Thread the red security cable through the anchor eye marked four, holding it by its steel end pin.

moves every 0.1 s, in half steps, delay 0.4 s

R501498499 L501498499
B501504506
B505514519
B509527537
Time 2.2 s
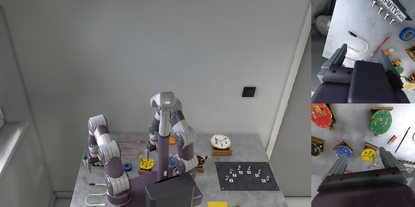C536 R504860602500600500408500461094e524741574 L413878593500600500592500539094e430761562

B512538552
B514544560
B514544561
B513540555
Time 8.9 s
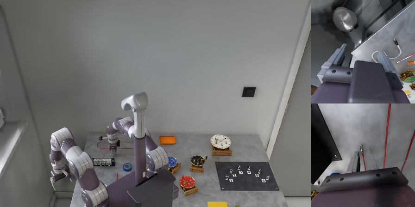C536 R432911658500600500495500600022e460806615 L366878560500600500578500562094e391761535

R501498499500500500497
hold
hold
hold
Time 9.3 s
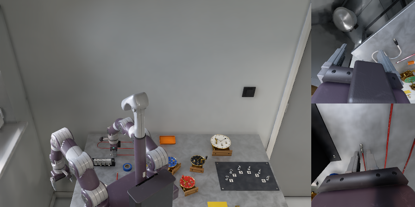C536 R432913657500600500495500600022e461807615 L366878560500600500578500562094e391761535

hold
hold
R501498499500500500481
hold
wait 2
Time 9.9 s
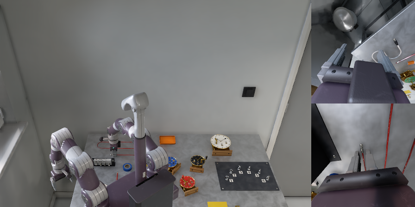C536 R432913657500600500495500600019e461807615 L366878560500600500578500562094e391761535

hold
hold
hold
hold
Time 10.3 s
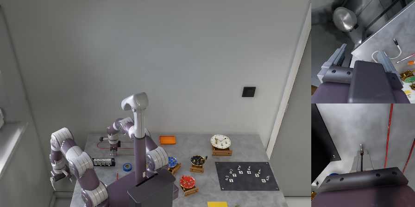C536 R433913657500600500495500600006e461807615 L366878560500600500578500562094e391761535

R501496499
R501490499e500496500 L501492499e499496501
R501480499e500486500 L501480499e499484501
R500468497e500474500 L501468499e499472501
R502458496e500464500 L501460499e499464501
R503450497e500456500 L501450499e501456499
R501446499e500454500 L501446499e501454499
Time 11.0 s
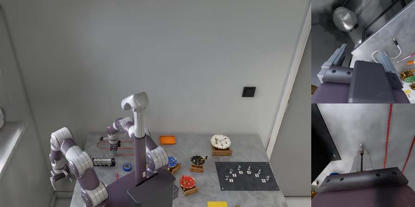C536 R432911658500600500495500600006e461806615 L366877560500600500578500562094e391760535

R501448499e500456500 L501450499e500454500
R501450499e499458501 L500452497e499456501
R501452499e499458501 L500454497e499458501
R501454499e499460501 L501454499e499458501
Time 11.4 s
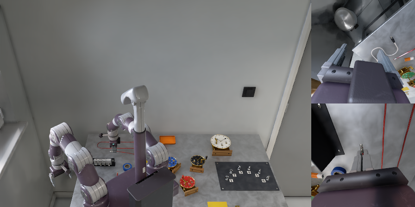C536 R433902657500600500495500600006e461798615 L366867561500600500578500562094e392752535

R501454499e500462500 L503454497e499458501
R501454499e500462500 L501454499e499458501
R500458497e499464501 L501458499e497462503
R500458497e499464501 L501460499e497462503
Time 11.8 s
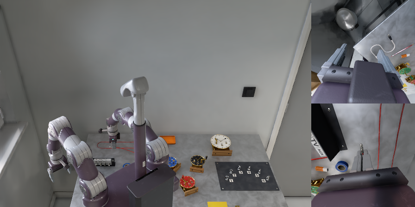C536 R433892657500600500495500600006e461788615 L366858560500600500578500562094e392742534

R501456499e500462500 L501458499e497460503
R501454499e500460500 L501454499e499458501
R503454497e500460500 L503454497e499458501
R503454497e500460500 L503454497e499458501
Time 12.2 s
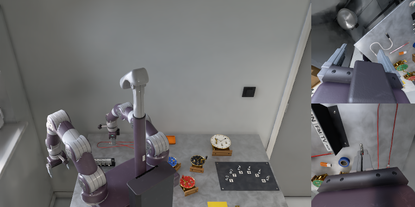C536 R432883657500600500495500600006e461779615 L366848560500600500578500562094e392733534

R501454499e499460501 L500454497e499458501
R501456499e499462501 L500458497e497460503
R500464497e500470500 L501464499e494466506
R501474499e500480500 L501474499e496474507
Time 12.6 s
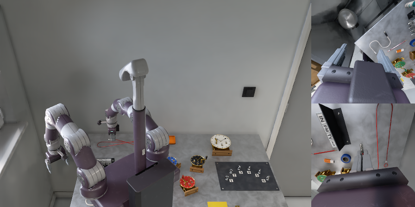C536 R433874657500600500495500600006e461770615 L366839560500600500578500562094e392724534

R503486497 L501486499
hold
hold
hold
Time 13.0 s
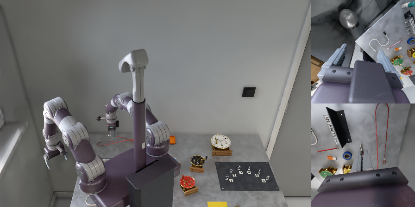C536 R432866657500600500495500600006e461761615 L366831560500600500578500562094e391715535

hold
R500480503
R498460513500502500500
R497434523500504500500
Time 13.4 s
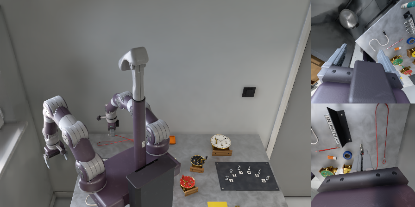C536 R433865657500600500495500600006e461759615 L366830561500600500578500562094e391713535

R496412531501504501500
R496396534503502503500
R494390534504502504500
R489386527507500504500
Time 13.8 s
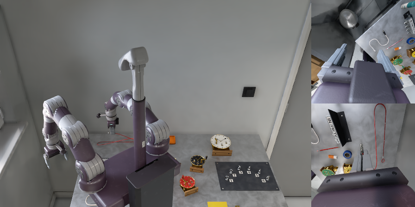C536 R432860659500600500496500600006e461757615 L366830560500600500578500562094e391713535

R484384521511500506500
R481384515513500507500
R481384512513500507500
R480384511512500510500
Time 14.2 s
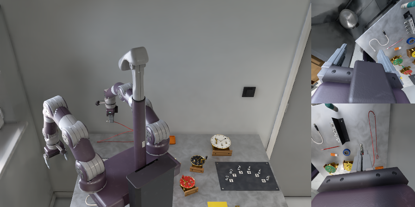C536 R430838667498600503498497600006e463746615 L366830560500600500578500562094e391713535

R483384511512500510500
R490384507515500510500
R497384503515500510500
R504382499515500510500
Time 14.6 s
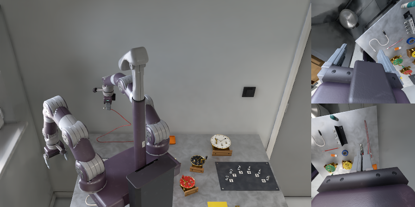C536 R427817670493599511498488599006e465730611 L366830560500600500578500562094e391713535

R509382497514500509500
R511382497515500507500
R513382499517500509500
R520384500517502509500
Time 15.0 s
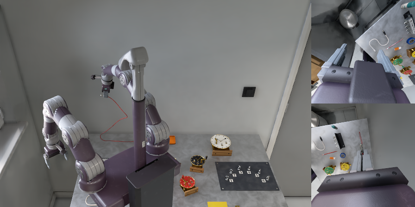C536 R424790673484596523500476597006e469716604 L366830561500600500578500562094e391713535

R528386498515504510500
R534386498518504510500
R537386498518504510500
R538386497520504509500
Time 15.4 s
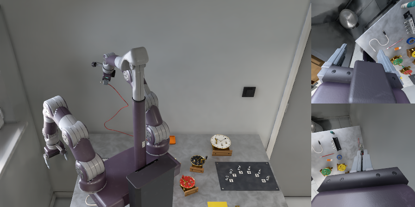C536 R426765673477591535502465594006e476704596 L366830560500600500578500562094e391713535

R540386495521506510500
R540388492521506510500
R541390485520504509500
R542390480520504509500
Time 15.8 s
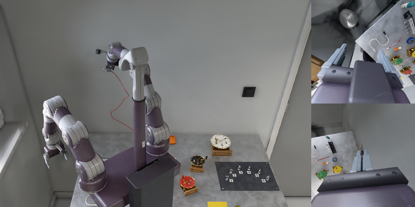C536 R433741673472584547508454588006e484695587 L366830560500600500578500562094e391713535

R543390476520504509500
R543392473521504508500
R542392468524504508500
R541396459524504510500
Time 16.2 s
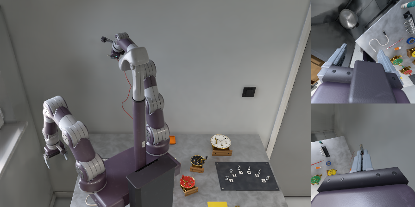C536 R441718671468573560515442580006e491688577 L366830560500600500578500562094e391713535

R539398451522502509500
R537400443521502508500
R534404437520500509500
R533410439520500509500
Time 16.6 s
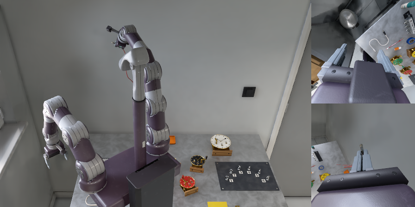C536 R450695666465561571521431569006e498684567 L366830560500600500578500562094e391713535

R530418444520500509500
R522438457515500507500
R515460472511500506500
R507480487
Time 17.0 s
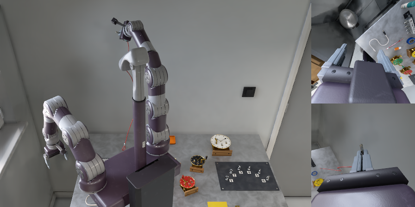C536 R457674654462546580527423558006e504682554 L366830560500600500578500562094e391713535

R504492496
hold
hold
R503498497501500499500
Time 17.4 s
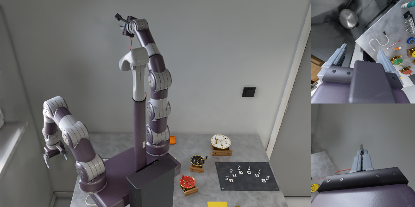C536 R461663646460536584531419549006e508682546 L366830560500600500578500562094e391714535

hold
R502498496
hold
hold
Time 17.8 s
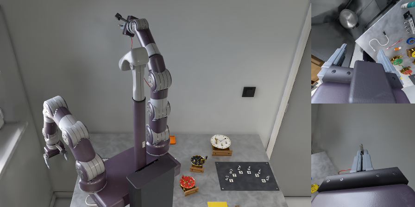C536 R461663646460536584531419550006e508682546 L366830561500600500578500562094e391714535

hold
hold
hold
hold
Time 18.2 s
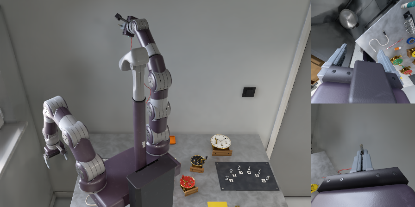C536 R461663646460536584530418549006e508682546 L366830560500600500578500562094e391713535

hold
hold
hold
hold
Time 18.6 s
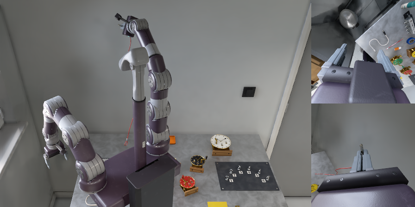C536 R461663646460536584530418549006e508682546 L366830560500600500578500562094e391713535

hold
hold
hold
hold
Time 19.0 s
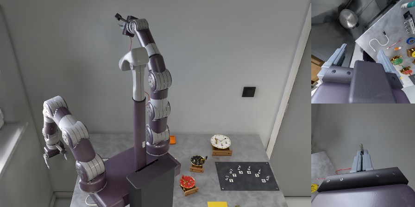C536 R461663646460536584530418549006e508682546 L366830560500600500578500562094e391714535

hold
hold
hold
hold
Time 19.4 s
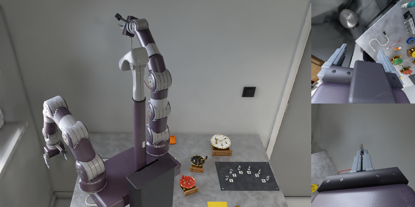C536 R461663646460536584530418549006e508682546 L366830560500600500578500562094e391713535

hold
hold
hold
hold
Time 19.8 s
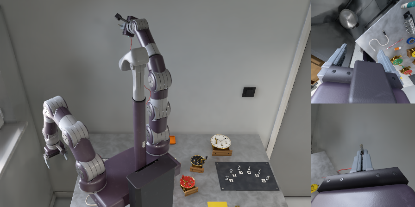C536 R461663646460536584530418549006e508682546 L366830561500600500578500562094e391714535

hold
hold
hold
hold
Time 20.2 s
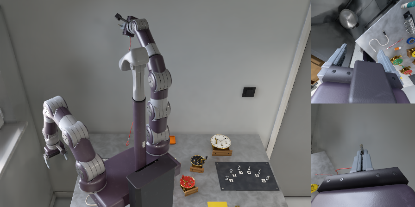C536 R461663646460536584530418549006e508682546 L366830560500600500578500562094e391713535

hold
hold
hold
hold
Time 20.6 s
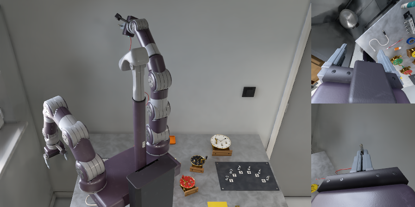C536 R461663646460536584530418549006e508682546 L366830561500600500578500562094e391714535

hold
hold
hold
hold
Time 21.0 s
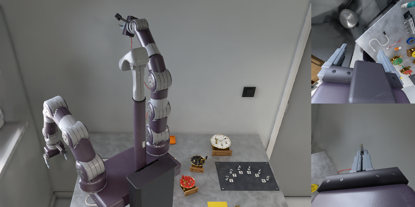C536 R461663646460536584530418549006e508682546 L366830560500600500578500562094e391714535

hold
hold
hold
hold
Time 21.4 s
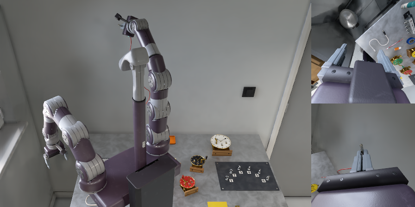C536 R461663646460536584530418549006e508682546 L366830560500600500578500562094e391714535

hold
hold
hold
hold
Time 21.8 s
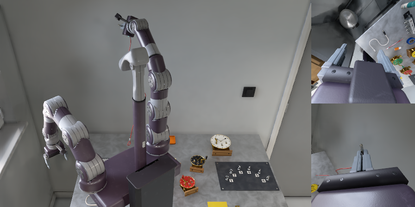C536 R461663646460536584530418549006e508682546 L366830560500600500578500562094e391714535

hold
hold
hold
hold
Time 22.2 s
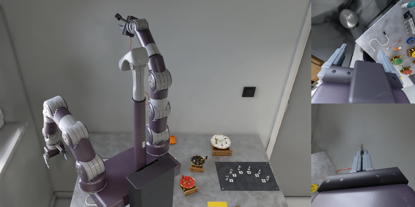C536 R461663646460536584530418549006e508682546 L366830560500600500578500562094e391714535

hold
hold
hold
hold
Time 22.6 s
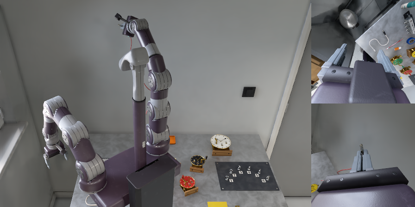C536 R461663646460536584530418549006e508682546 L366830560500600500578500562094e391714535

hold
hold
hold
hold
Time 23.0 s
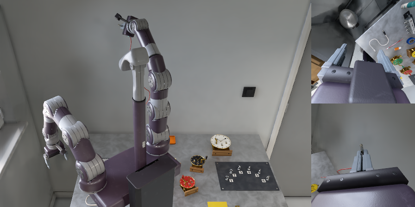C536 R461663646460536584530418549006e508682546 L366830560500600500578500562094e391714535

hold
hold
hold
hold
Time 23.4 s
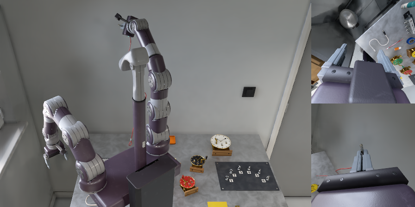C536 R461663646460536584530418549006e508682546 L366830560500600500578500562094e391714535

hold
B499498499
B498493496
B495485493
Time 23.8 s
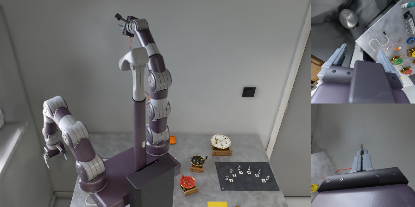C536 R461663646460536584530418549006e508682546 L366830560500600500578500562094e391714535

B492478489
B490471485
B488464482
B485457479
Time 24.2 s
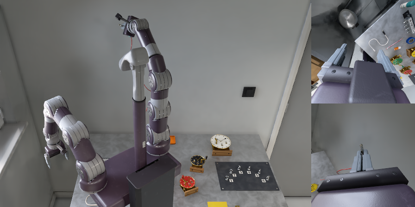C536 R463662646461536585530418549006e509682546 L368830562500600500579500562094e392713536

B483451476
B481446473
B479442471
B477439469
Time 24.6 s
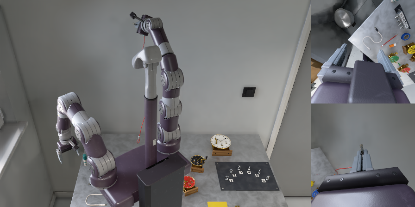C536 R483663652465536586533418547006e522682549 L384830571500600500581500558094e406713543

B476436467
B476433466
B475431465
B475431465
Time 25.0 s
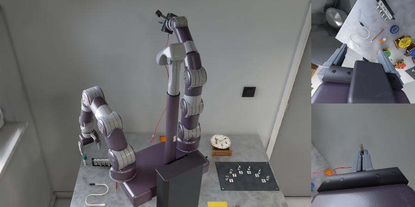C536 R518663658472536589536418545006e548682552 L413830586500600500586500551094e431713556

B475431465
B475432466
B476434467
B477437468
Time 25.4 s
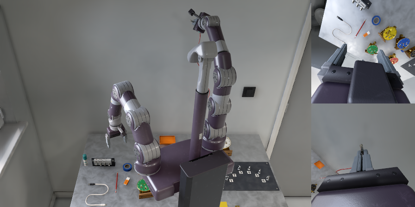C536 R563663663481536591541418541006e580682554 L450830601500600500591500542094e464713569

B478440470
B480444472
B482449474
B484455477
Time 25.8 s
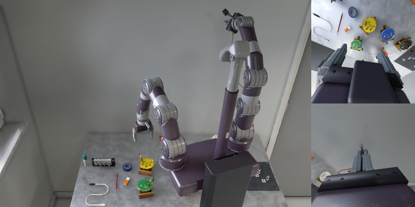C536 R607663662490536593545418537006e614682552 L489830613500600500594500533094e500713579

B486461481
B489467484
B491474487
B494482490
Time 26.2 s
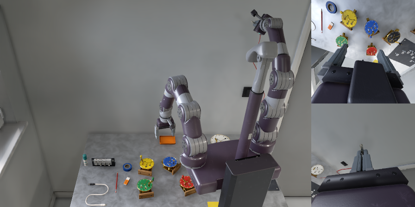C536 R643663659498536593548419533006e641682549 L521830619500600500597500525094e530714585

B496489494
hold
hold
hold
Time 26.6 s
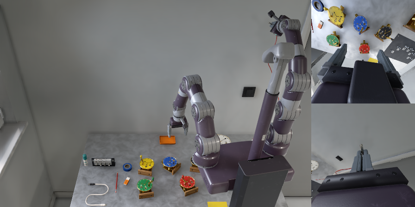C536 R663663655502536593549418531006e658682545 L539830621500600500598500521094e548714587

hold
hold
hold
hold
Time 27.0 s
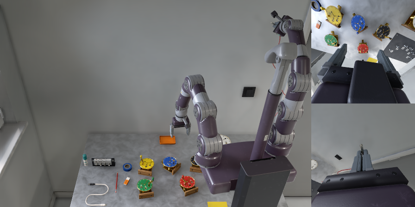C536 R664663655502536593549418530006e661682544 L541830621500600500598500520094e551714587

hold
hold
hold
hold
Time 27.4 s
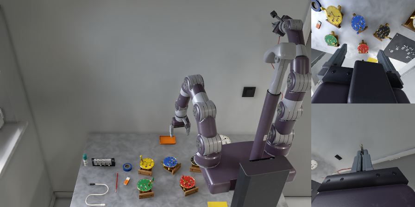C536 R664663655502536593549418530006e661682544 L541830621500600500598500520094e552713587

hold
hold
hold
hold
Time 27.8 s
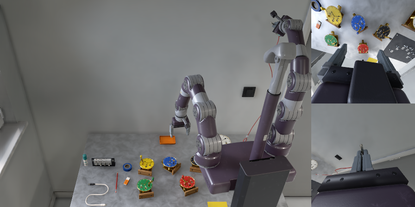C536 R664663655503536593549418530006e661682544 L541830621500600500598500520094e552714587

hold
hold
hold
hold
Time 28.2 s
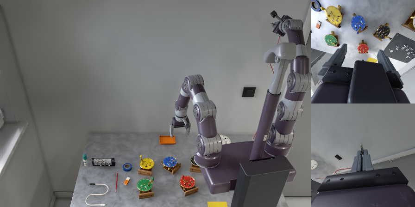C536 R664663655502536593549418530006e661682544 L541830621500600500598500520094e552713587

hold
hold
hold
hold
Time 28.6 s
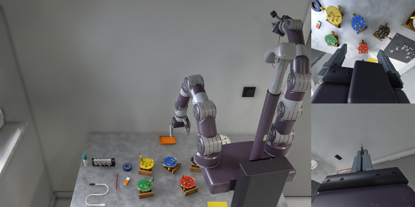C536 R664663655503536593549418530006e661682544 L541830621500600500598500520094e552714587

hold
hold
hold
hold
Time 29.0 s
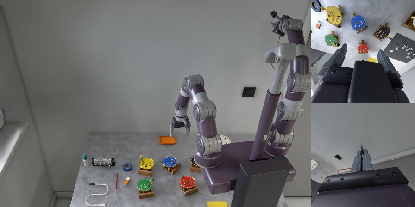C536 R664663655502536593549418530006e661682544 L541830621500600500598500520094e552713587

hold
hold
hold
hold
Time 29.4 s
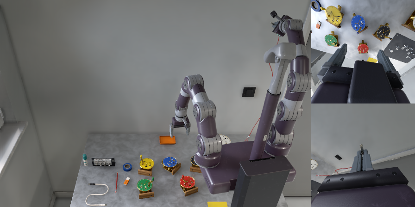C536 R664663655502536593549418530006e661682544 L541830621500600500598500520094e552714587

hold
hold
hold
hold
